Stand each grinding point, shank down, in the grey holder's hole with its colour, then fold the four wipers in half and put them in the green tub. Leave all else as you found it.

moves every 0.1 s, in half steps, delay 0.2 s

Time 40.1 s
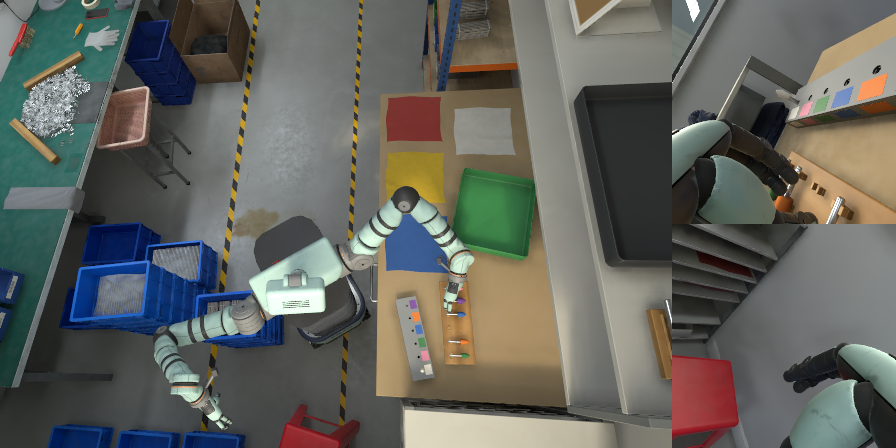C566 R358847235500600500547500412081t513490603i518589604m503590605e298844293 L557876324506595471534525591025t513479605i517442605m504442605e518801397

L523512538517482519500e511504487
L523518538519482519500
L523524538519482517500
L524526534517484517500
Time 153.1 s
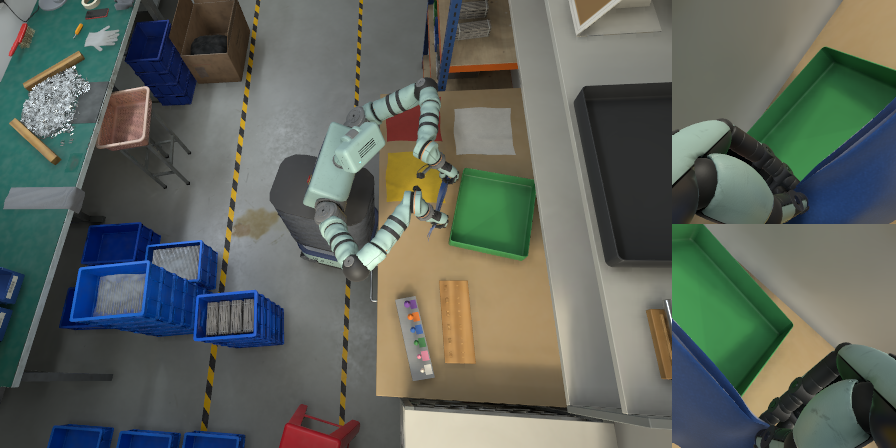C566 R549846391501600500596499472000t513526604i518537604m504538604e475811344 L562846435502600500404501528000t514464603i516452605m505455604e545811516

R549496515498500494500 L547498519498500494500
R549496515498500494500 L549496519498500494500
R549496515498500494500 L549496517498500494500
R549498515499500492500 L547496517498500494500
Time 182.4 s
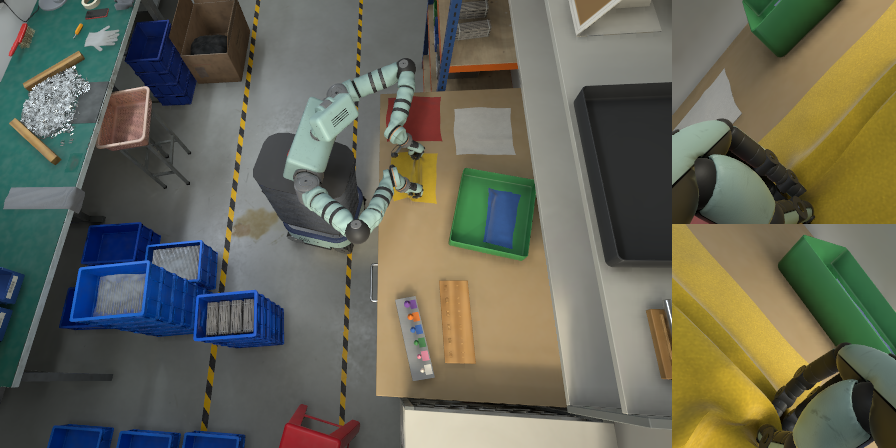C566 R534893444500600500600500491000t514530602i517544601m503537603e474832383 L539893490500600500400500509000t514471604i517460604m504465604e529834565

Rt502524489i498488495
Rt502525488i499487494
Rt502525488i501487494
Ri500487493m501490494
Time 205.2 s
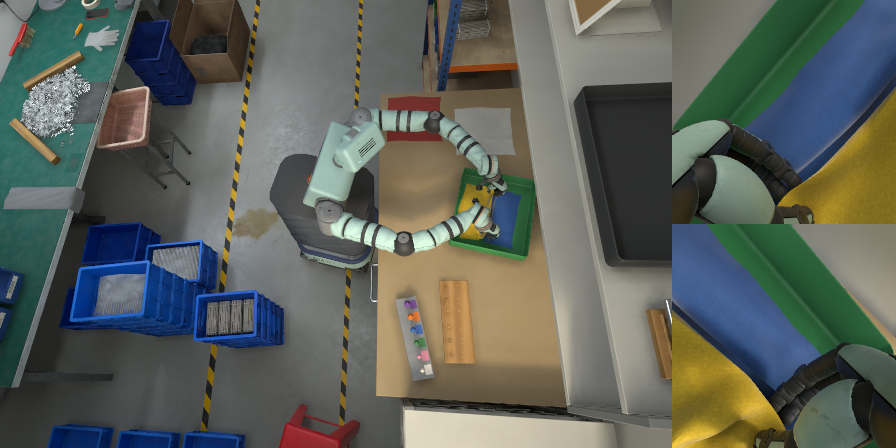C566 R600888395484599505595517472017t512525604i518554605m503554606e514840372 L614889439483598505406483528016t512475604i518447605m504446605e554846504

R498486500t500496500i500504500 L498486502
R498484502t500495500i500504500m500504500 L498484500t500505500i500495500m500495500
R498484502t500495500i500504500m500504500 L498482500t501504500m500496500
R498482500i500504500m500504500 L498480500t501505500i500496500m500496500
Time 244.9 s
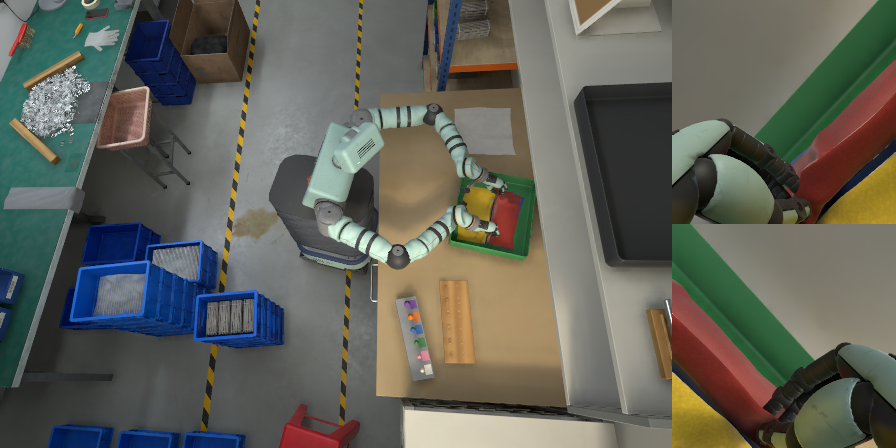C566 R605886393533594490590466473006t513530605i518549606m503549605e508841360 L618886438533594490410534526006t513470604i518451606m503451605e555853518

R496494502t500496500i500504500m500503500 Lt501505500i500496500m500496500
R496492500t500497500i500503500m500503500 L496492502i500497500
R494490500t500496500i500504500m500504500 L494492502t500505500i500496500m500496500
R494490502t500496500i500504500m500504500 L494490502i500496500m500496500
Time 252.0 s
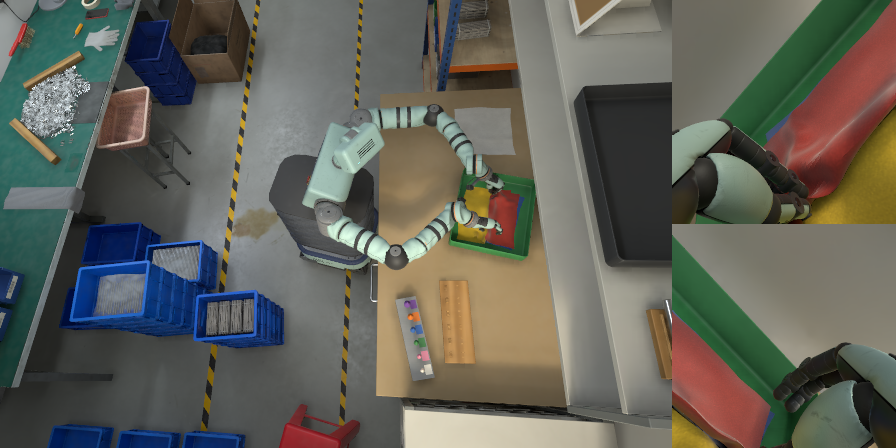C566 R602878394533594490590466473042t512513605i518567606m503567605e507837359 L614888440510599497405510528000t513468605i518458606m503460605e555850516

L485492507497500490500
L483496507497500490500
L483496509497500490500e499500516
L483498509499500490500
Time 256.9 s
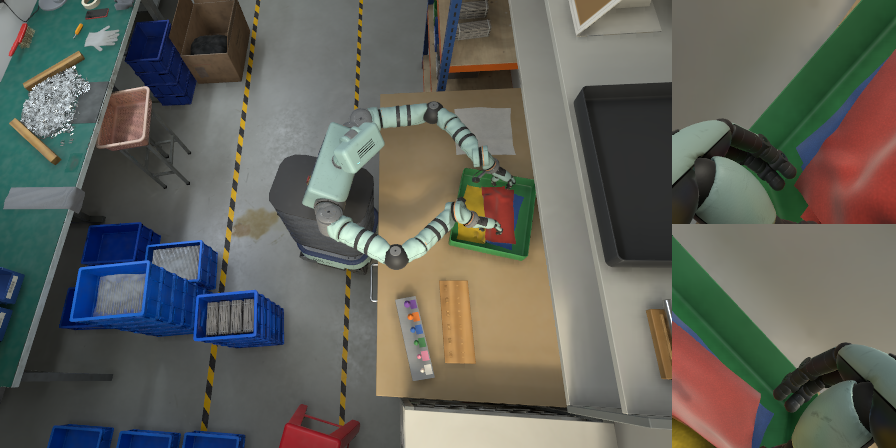C566 R602878394533594490590466473042t512513605i518567606m503567605e507837359 L623882444514599495407514533036t512485604i518437605m504436605e555849516

L526514502497504492500
L518518501498504494500
L508520501498502496500
L502514502
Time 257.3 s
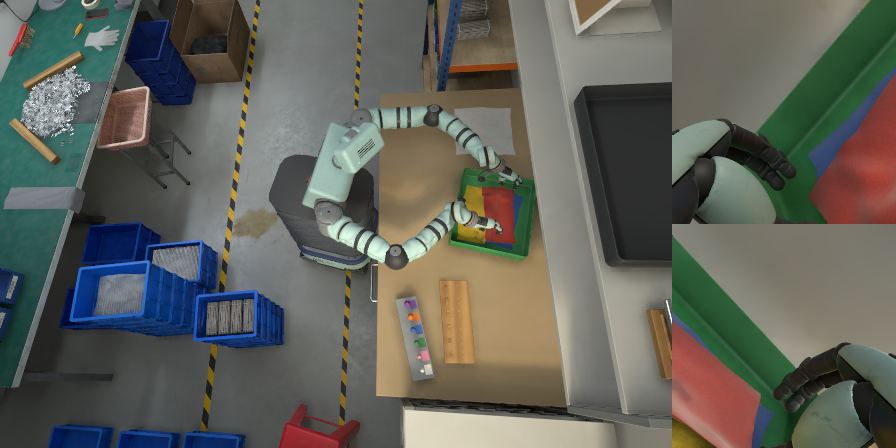C566 R602878394533594490590466473042t512513605i518567606m503567605e507837359 L630885444518598493408519535036t512485604i518437605m504436605e555852515

L500506500
L498502500
hold
hold
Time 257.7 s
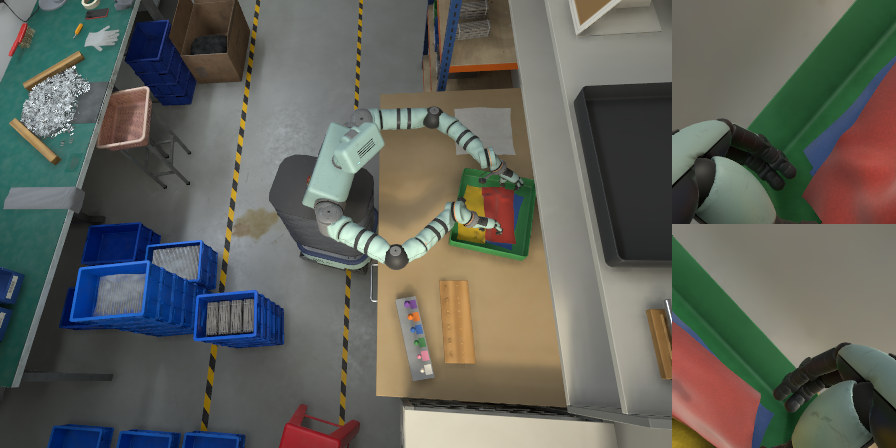C566 R602878394533594490590466473042t512513605i518567606m503567605e507837359 L632889444519598492409521536036t512485604i518437605m504436605e555854515

L496496502
hold
L494502502
L494506502
L494504502
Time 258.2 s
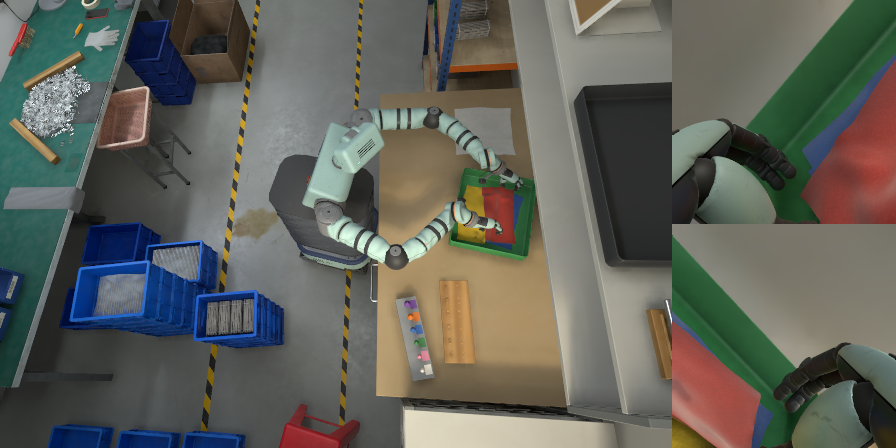C566 R602878394533594490590466473042t512513605i518567606m503567605e507837359 L632889445519598492409521536036t512485604i518437605m504436605e555854515

L496502500
hold
L496500502
hold
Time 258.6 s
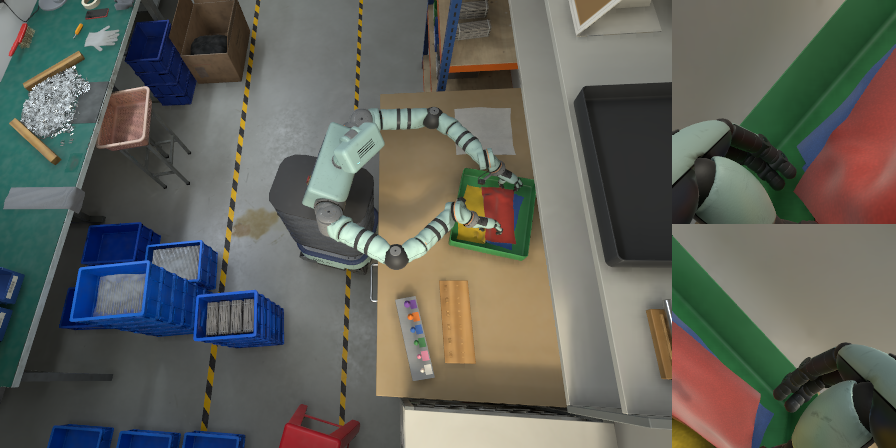C566 R602878394533594490590466473042t512513605i518567606m503567605e507837359 L631890444519598492409521535036t512485604i518437605m504436605e555855515

L498500500t501500501
L500500500t501501501
L502500500
L504500498
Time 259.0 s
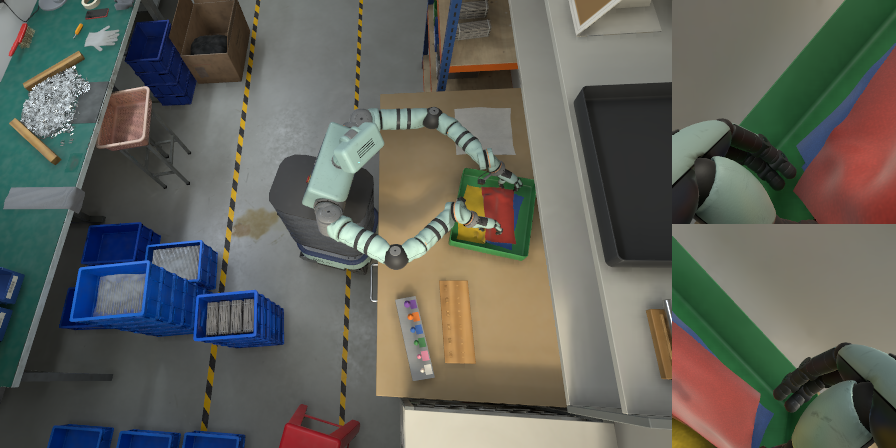C566 R602878394533594490590466473042t512513605i518567606m503567605e507837359 L631890445519598492409521536036t512485604i518437605m504436605e555855515

L504500496
L506500496
R498496502 L508500499
L510500499
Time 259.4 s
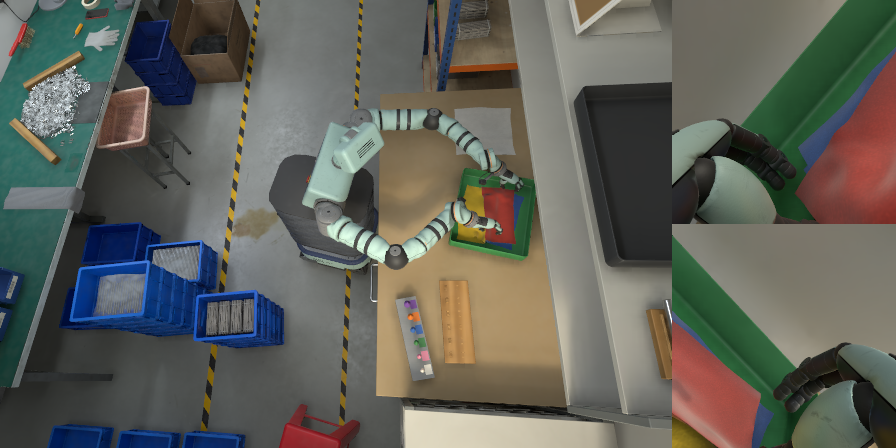C566 R602878394533594490590466473042t512513605i518567606m503567605e507837359 L633890444519598492409520536036t513485605i518437605m504436605e555855513

L508500497
L508500497
L510500497
L510498497
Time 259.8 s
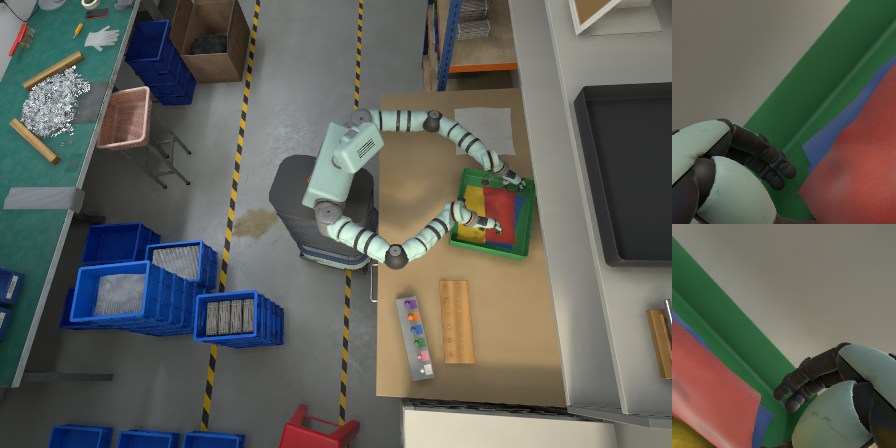C566 R602878394533594490590466473042t512513605i518567606m503567605e507837359 L635890443519598492409520536036t513485605i518437605m504436605e555855510

L510500497
L508500497t499500500
L506498496
L508498499
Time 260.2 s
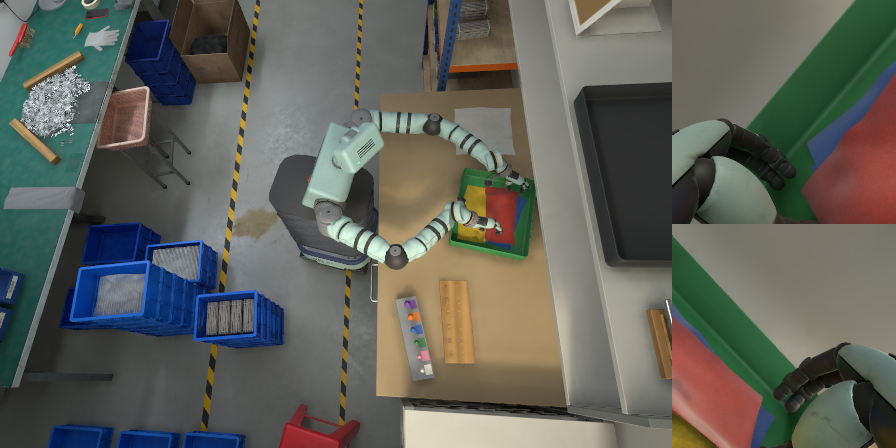C566 R602878394533594490590466473042t512513605i518567606m503567605e507837359 L638890442519598492409520536036t513485605i518437605m504436605e554854506

L508500499
L506500498
L506498498
hold
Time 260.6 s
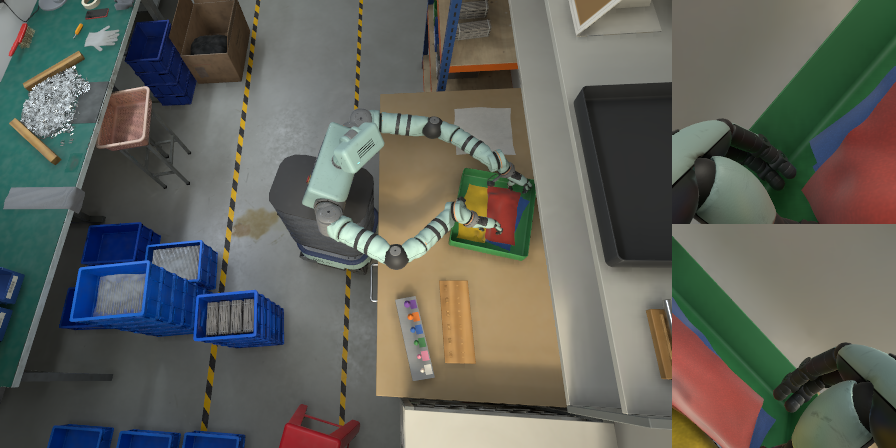C566 R602878394533594490590466473042t512513605i518567606m503567605e507837359 L640890442519598492409520536036t512485605i518437605m504436605e554854502

L500500502
L498500502
Lt500500499
hold
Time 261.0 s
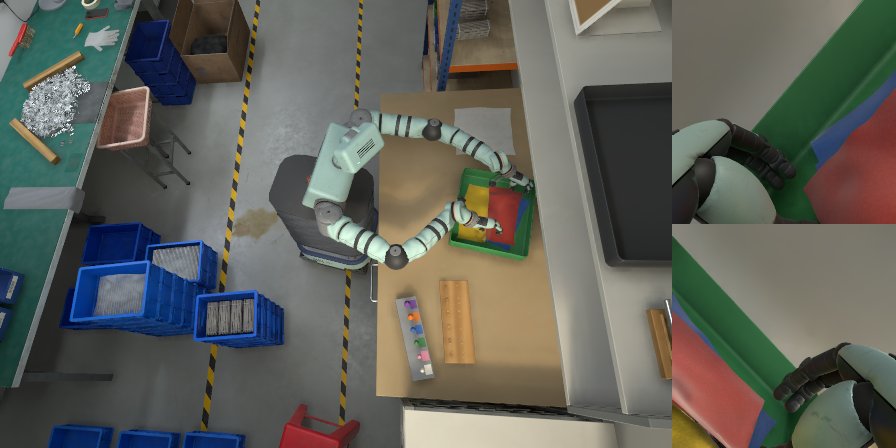C566 R602878394533594490590466473042t512513605i518567606m503567605e507837359 L641890441519598492409521536036t512485605i518437605m504436605e553854500

hold
L496496502
L496494502t501494500i500504500m500502500
L494490502t500499501i500502500
L492486501t500496500i500503500
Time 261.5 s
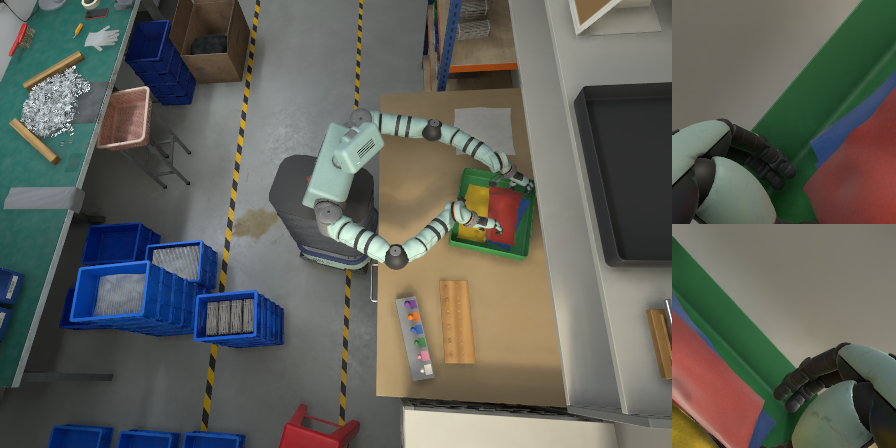C566 R602878394533594490590466473042t512513605i518567606m503567605e507837359 L642890441519598492409521536036t512485604i518437605m504436605e553854499

L494484502500500498500t501486497i499509498m500506499
L496486498498500496500t500496500i500504500m500504500
L498488494496500494500t500499501i500503501m500504501
L501492492497500490500t499501502i500501501m500504501
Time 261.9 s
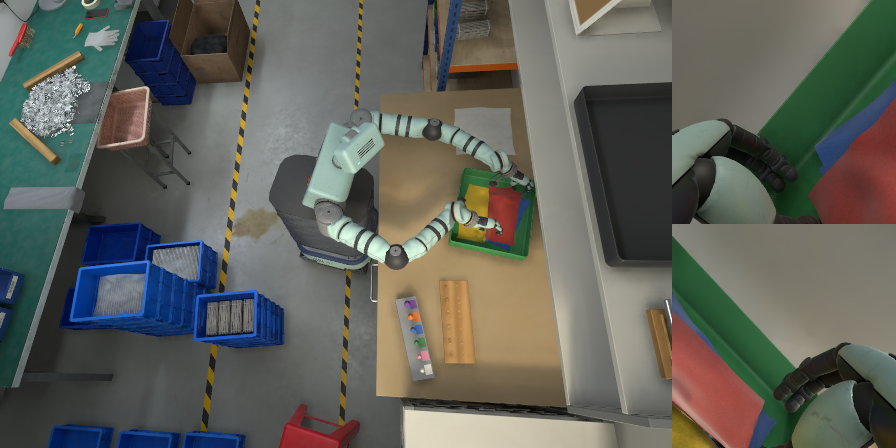C566 R602878394533594490590466473042t512513605i518567606m503567605e507837359 L642888441520598492409522536021t513476603i517444604m504441605e553853500

L501494490497500490500t500498501i500504500m500505500
L501498492497500490500t500496500i500506500m500506500
L498502496497500492500i500502499m500502499
L498506498t501489497i500506498m500504498
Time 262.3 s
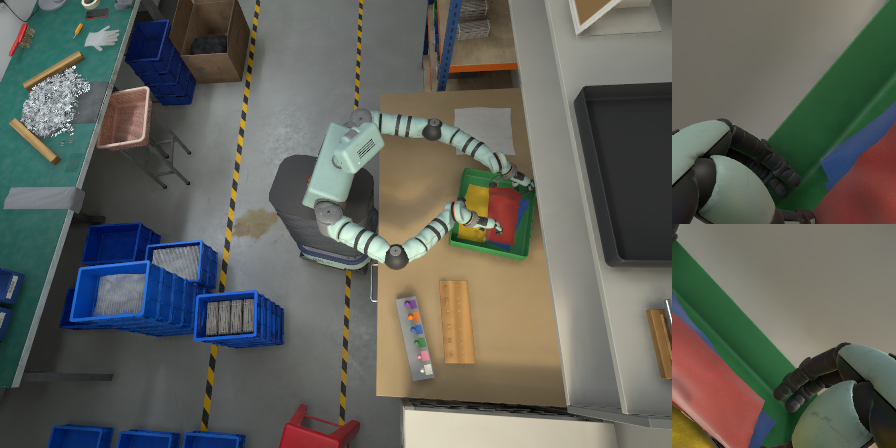C566 R602878394533594490590466473042t512513605i518567606m503567605e507837359 L643887439527596490411529535017t513476605i518447605m504446605e553854499

L498508498498500498500t500498500i500502500m500503500
L498508500t500498499i500500501m500500501
L496504502500500498500t501490497i500505498m500503499
L496500502t500501500i500501500m500501500
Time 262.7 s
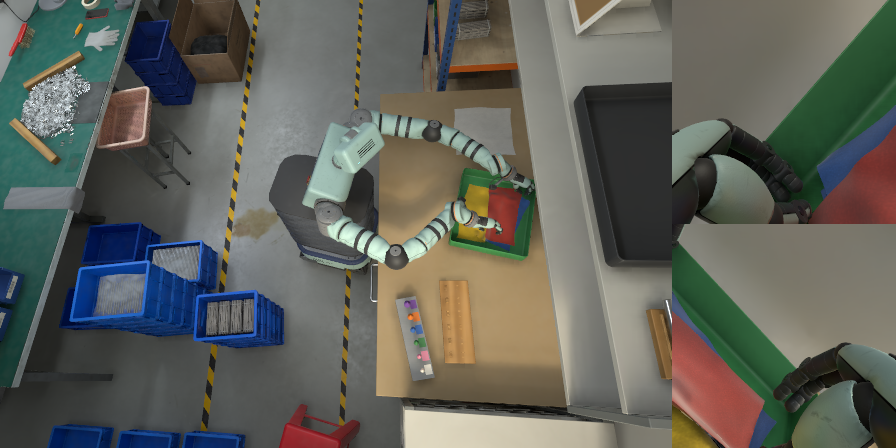C566 R602878394533594490590466473042t512513605i518567606m503567605e507837359 L644889437530595488412532534007t513470604i518451605m504450605e553855498

Lt501491497i500507498m500504498
Lt499505502i500497502m500500501
Lt500498500i500501500m500501500
Lt501488496i499508497m500504499
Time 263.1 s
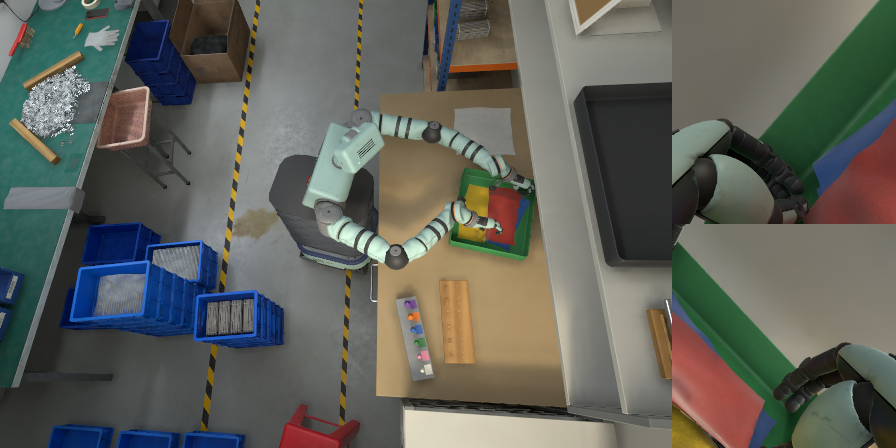C566 R602878394533594490590466473042t512513605i518567606m503567605e507837359 L645890437530595488412532534000t514465602i518455604m504453604e553856498

Lt499504501i500498500m500499500
Li500496501m500498501
L490496503
Lt500503501
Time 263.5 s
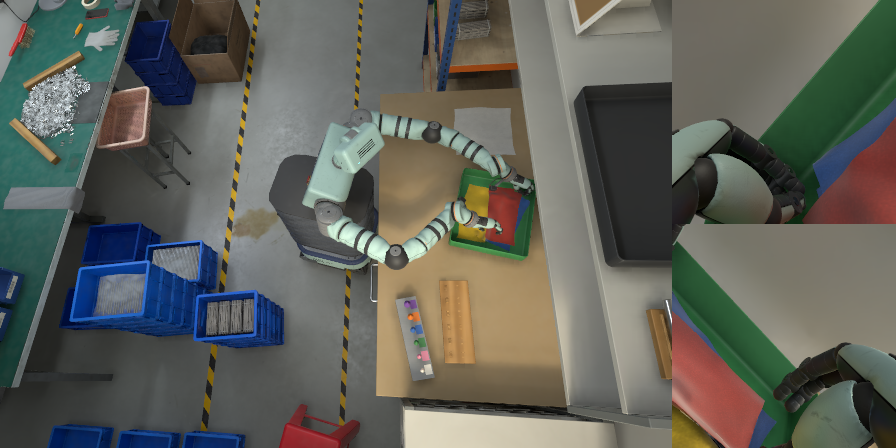C566 R602878394533594490590466473042t512513605i518567606m503567605e507837359 L645890437530595489412532535000t513465603i517454604m504453604e553856498

L492498505
hold
hold
hold
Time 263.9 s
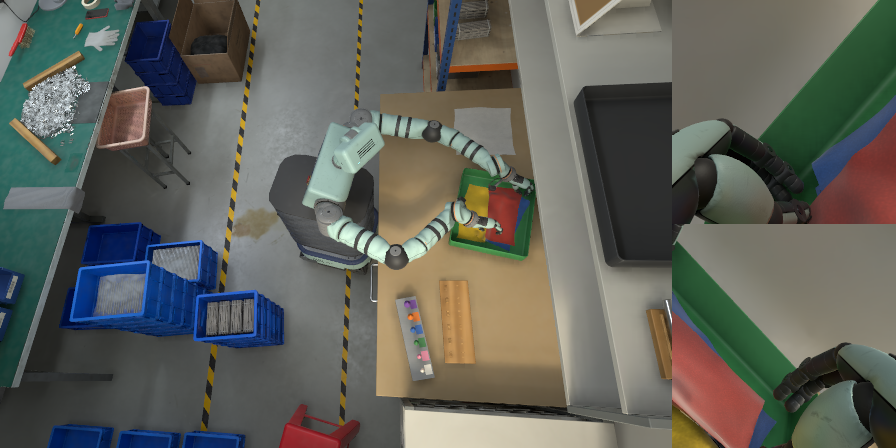C566 R602878394533594490590466473042t512513605i518567606m503567605e507837359 L644890438530595489412532534006t512470604i517451605m504452605e553856500

hold
L494498502
L494500502
L494502502
hold
L496500504
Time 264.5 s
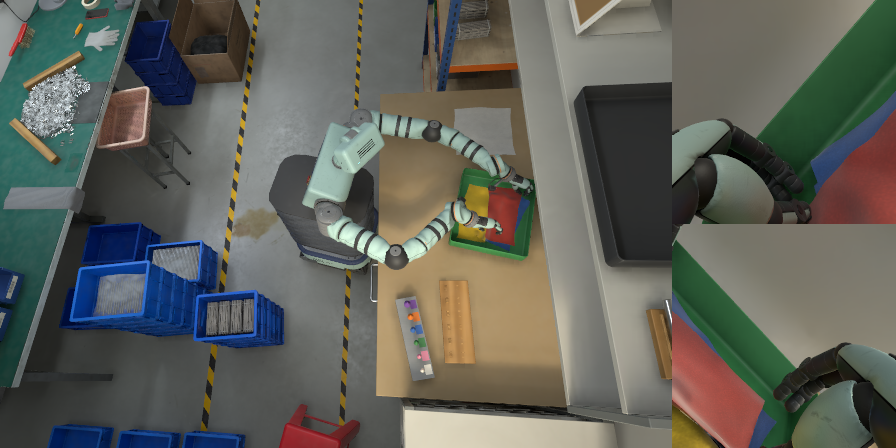C566 R602878394533594490590466473042t512513605i518567606m503567605e507837359 L644891438530595488412532535006t512470604i517451605m504452605e553856500

hold
L494500504
L492500503t500502501
L490500505
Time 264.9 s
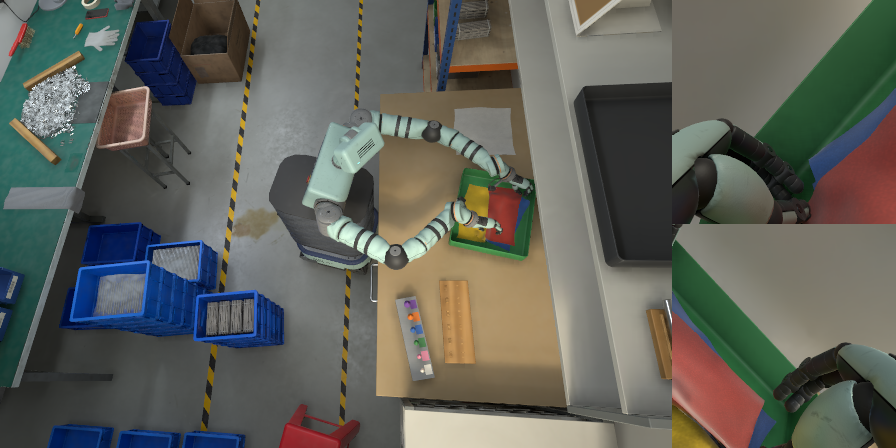C566 R602878394533594490590466473042t512513605i518567606m503567605e507837359 L644891438530595488412532535005t513469604i517451605m504452605e553856500

L487498507
L485498509t500504501
L485498509t500505501
L487500507
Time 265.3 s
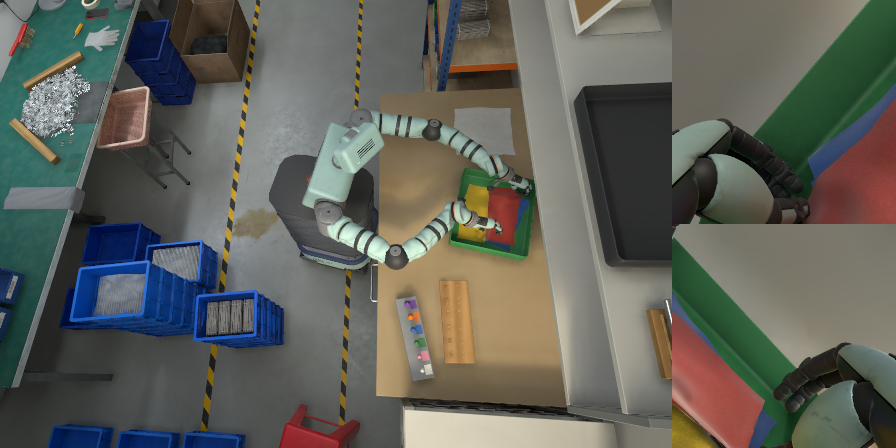C566 R602878394533594490590466473042t512513605i518567606m503567605e507837359 L643891438530595488412532534004t513468604i517451605m504452605e554857503

L487500507t500505501
L485500507t500505501
L485500509
L487500509t500506501
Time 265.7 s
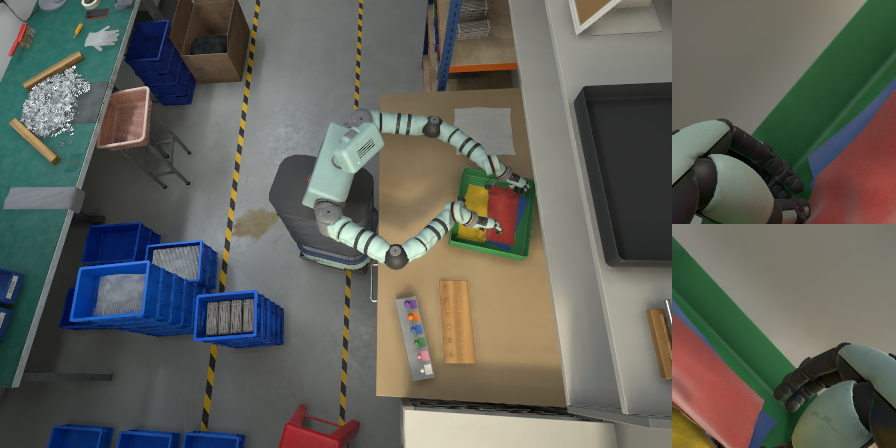C566 R602878394533594490590466473042t512513605i518567606m503567605e507837359 L640891440530595488412533535004t513468604i517451605m504452605e554857507

L487498507
L487498507
L487500507t499506501
L490500505
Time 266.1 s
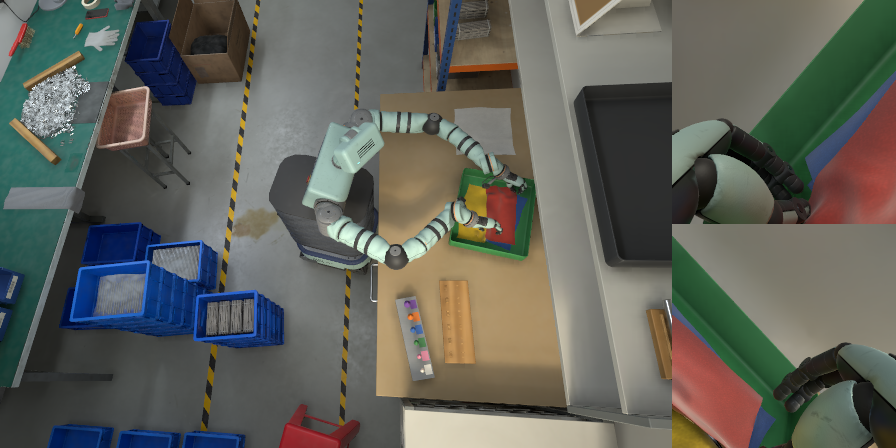C566 R602878394533594490590466473042t512513605i518567606m503567605e507837359 L638891441530595488412532534006t513470604i517451605m504452605e554857511

L492498505t499506502
Lt499505502
L494500504
hold
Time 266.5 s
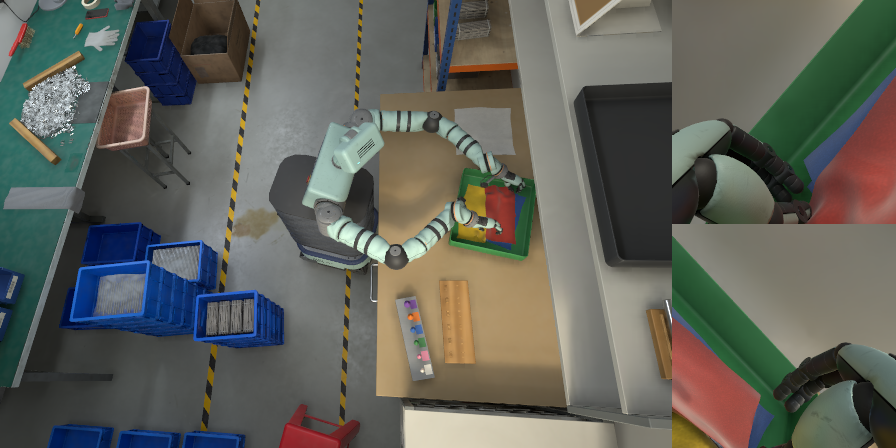C566 R602878394533594490590466473042t512513605i518567606m503567605e507837359 L637891442530595488412533535007t513471605i517451605m504452605e555857513

hold
hold
R498496502502500502500 L498496500m500499500
R500492504502500504500t500499500 L498490500t499507500i500498500m500498500
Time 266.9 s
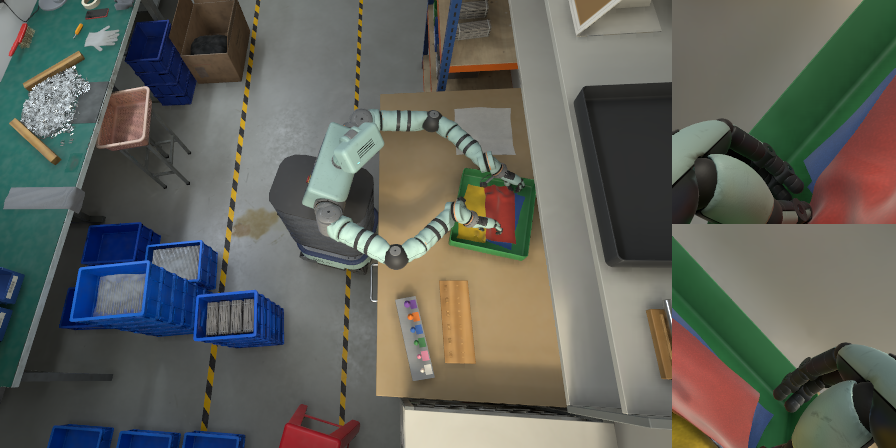C566 R602878394533594490590466473042t512513605i518567606m503567605e507837359 L637891442530595489412532535006t513470605i517451605m504452605e555857513

R501488508501500508500 L496478502t499506500
R501484514503500510500t500498500i500501500m500501500 L494466502t500503500i500498500m500498500
R503480518503500512500 L492458503500498502500t501500499i500496500m500496500
R503480518505502514500i500501500 L490456505502496506500
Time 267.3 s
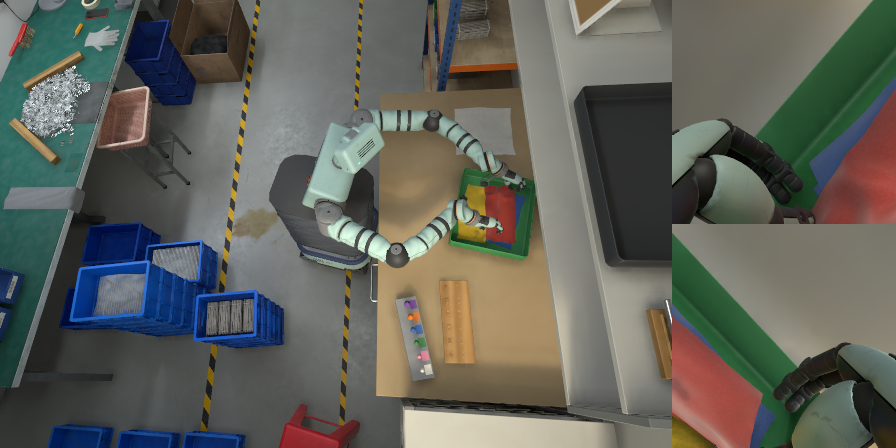C566 R603876396527596492592472473043t512512605i518567606m503567605e508836361 L637887442530595489412532534014t512476605i517450605m504450605e555856513

R503482520505504516500 L487458509503494510500t501503499i500494500m500494500
R503482520505508514500i500501500m500501500 L485456511505492514500t500502500i500497500m500497500
R502484522505510512500 L483458513505494516500t500507500i500493500m500493500
R502486522505510512500t501499500i500501500 L479460513507496517500t500503500i500497500m500497500
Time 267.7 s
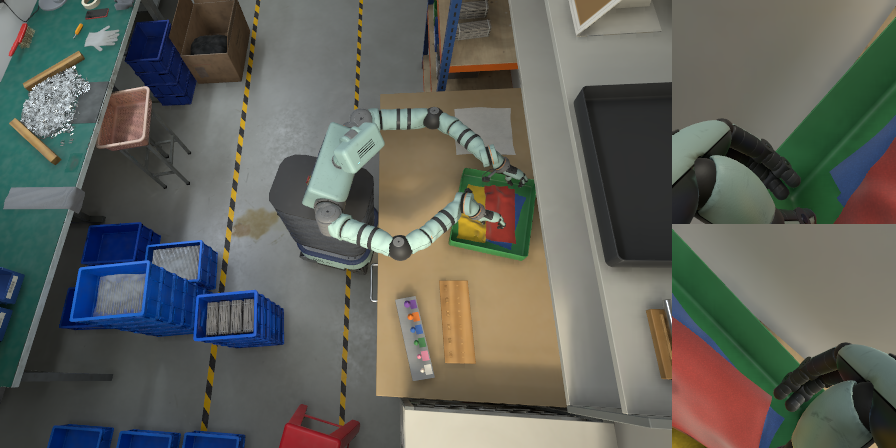C566 R604873400516599495593484468044t512511605i518568605m503568605e511833368 L634878444523597492408525531021t513478604i517444605m504444605e555850512

R502486522505510512500 L475468514507504519500t500507500i500493500m500493500
R501486520505510512500i500501500m500501500 L469476514507514519500t500502500i500498500m500498500
R501486520503510510500t500499500 L471480514507516517500t500507500i500493500m500493500
R499488518503508508500 L473484512507516515500t500502500i500498500m500498500
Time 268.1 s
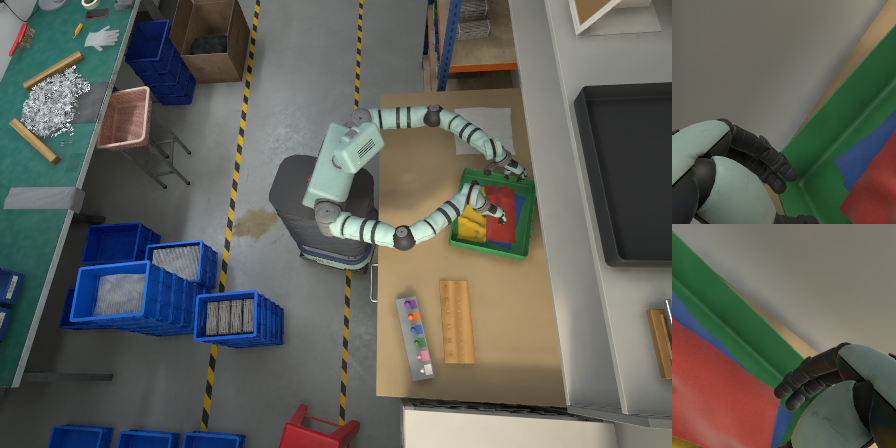C566 R604871405505600498592494461046t513510605i518568605m503569605e515832377 L629872447510599496407511535033t513483604i518438605m503438605e555845512

R497490512502506506500 L479488509505512512500t500507500i500494500m500494500
R498492506502504504500 L488492505503506508500t500505500
L492494503
hold
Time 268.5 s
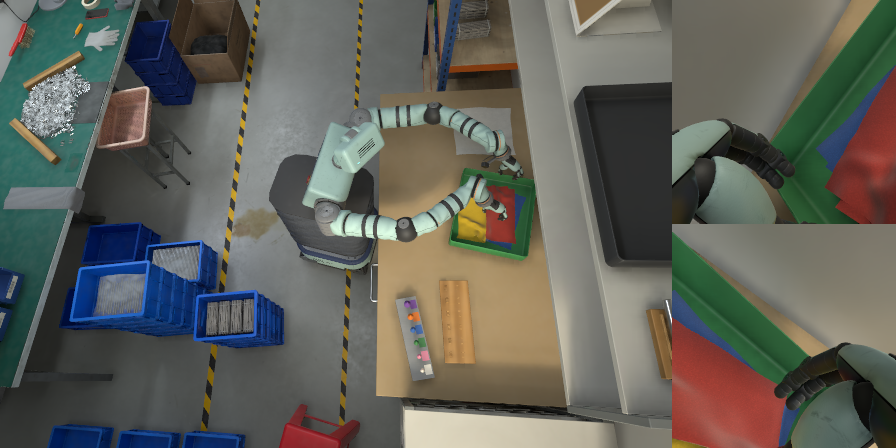C566 R605869408500600500590500456047t513510605i518569605m503569605e517831383 L625870449501600500410501544044t512489604i518432605m503432605e554844513

hold
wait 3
L498498498
R496498498 L500498498
hold
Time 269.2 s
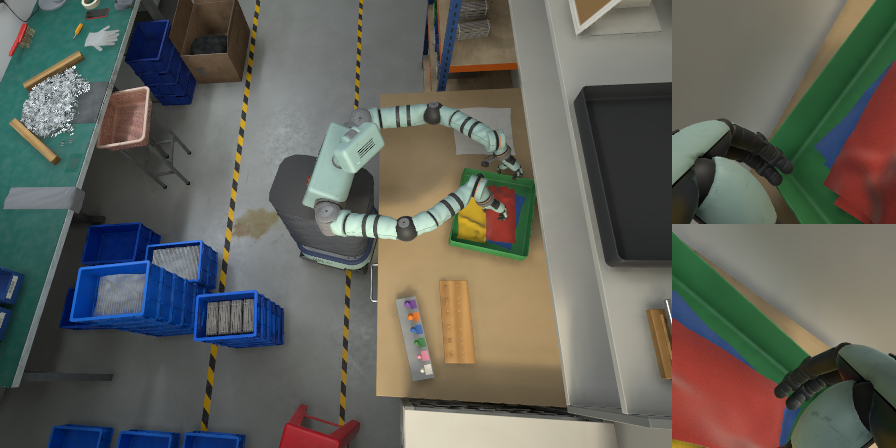C566 R605869408500600500590500456047t513510605i518569605m503569605e517831383 L625870449500600500410500544047t512491604i518431605m503431605e554844513

hold
hold
B500502504
B500506516
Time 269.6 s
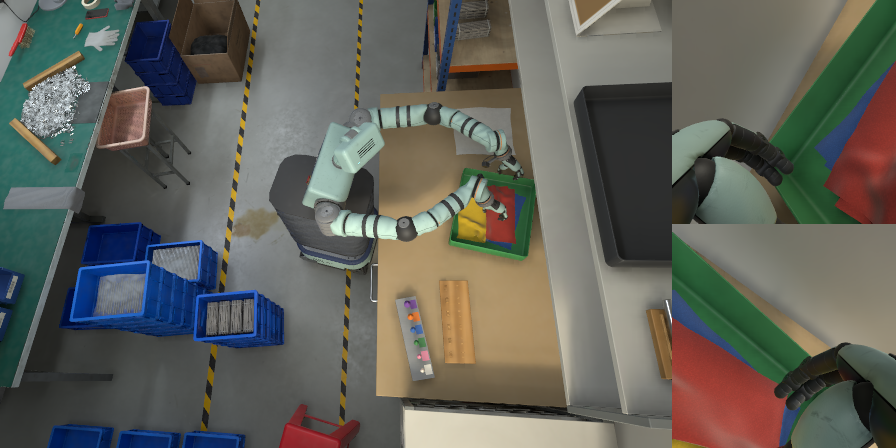C566 R605869408500600500590500456047t513510605i518569605m503569605e517831383 L625870449500600500410500544047t512491604i518431605m503431605e554844512

B499513532
B498519547
B498524557
B497526564
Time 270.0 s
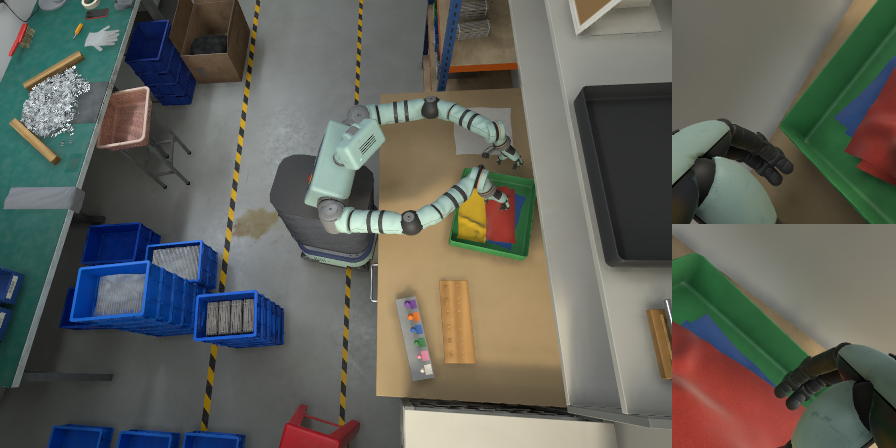C566 R611869428500600501593500465047t513510605i518569605m503569605e525831396 L627870471500600500406500535047t512491604i518431605m503431605e551844529

B497526565
B497525561
B498522553
B498516541
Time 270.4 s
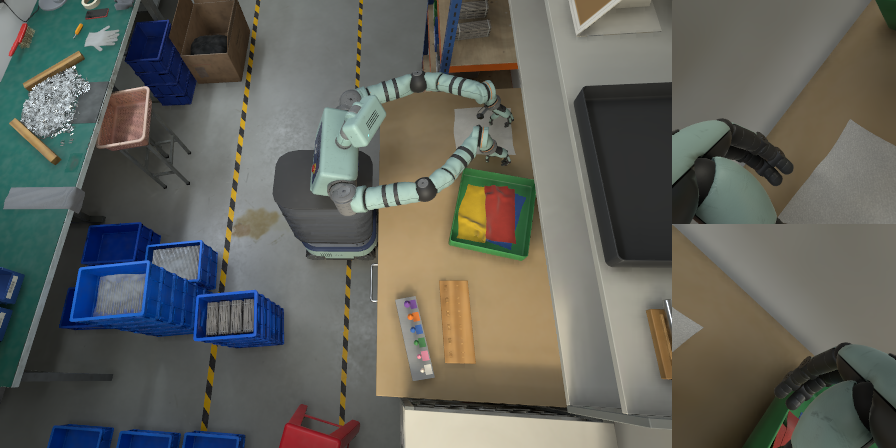C566 R616869477500600500599500483047t513510605i518569605m503569605e539831427 L624870522500600500401500516047t512491604i518431605m503431605e538844563

R496498494 B499509525
hold
hold
hold
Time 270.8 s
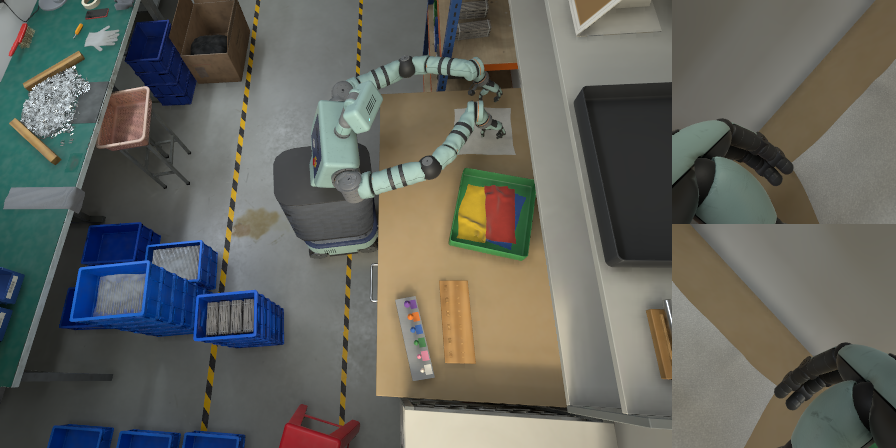C566 R616869497500600500600500492047t513510605i518569605m503569605e543831441 L620870543501600500400501508047t512491604i518431605m503431605e531844576

hold
hold
hold
hold
